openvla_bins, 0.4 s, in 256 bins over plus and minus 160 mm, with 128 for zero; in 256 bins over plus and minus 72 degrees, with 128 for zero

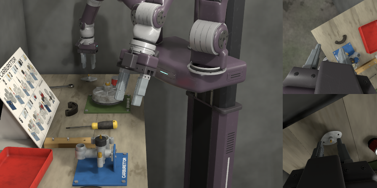R -270 -145 2128, 0 93 38, 97 8 -21, 39. L -35 11 1087, -27 96 5, -78 -25 58, 49. Base. Camera 1583, 0 -92 -39

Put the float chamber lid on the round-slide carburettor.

127 160 132 128 127 127 105 128 128 128 128 128 128 133 128 128 128
